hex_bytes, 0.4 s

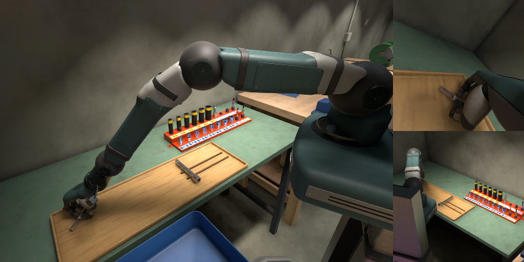R -372 548 441, -7 99 -11, -98 -5 18, 0, tips 18 35 106, 19 55 108, 6 44 66. Base. Camera 554, -1 49 87, 100 3 0

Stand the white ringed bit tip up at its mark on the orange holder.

84D82952976871069AFFF7FA8187F67FB7F180580080D7F5800800800
